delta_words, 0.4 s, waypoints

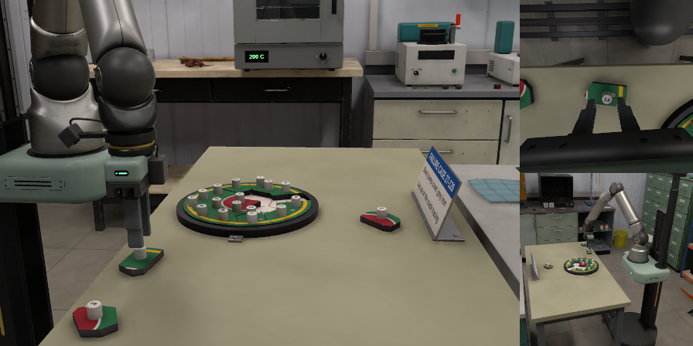R -179 304 742, 0 100 0, 5 0 100, 32. Base. Camera 354, -1 28 96, 100 2 0

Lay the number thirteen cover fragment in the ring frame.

R down 14 away 2 tipaway 0 B500500500
